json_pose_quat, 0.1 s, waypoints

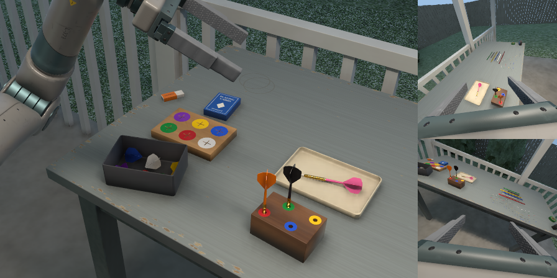R 638 -34 228, 41 70 -58, 90 -40 15, 128. L 475 586 361, 84 -10 -53, -12 -99 1, 119. Camera 446 -143 741, -2 79 -61, 100 2 0
{"right": {"position": [0.638, -0.034, 0.228], "rotation": [0.190, -0.726, -0.512, -0.418], "gripper": 0.128}, "left": {"position": [0.475, 0.586, 0.361], "rotation": [0.032, 0.873, -0.048, 0.485], "gripper": 0.119}}

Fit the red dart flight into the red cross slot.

{"right": {"rotation": [0.190, -0.725, -0.512, -0.419]}, "left": {"position": [0.495, 0.612, 0.345], "rotation": [0.054, 0.886, -0.016, 0.460], "gripper": 0.109}}
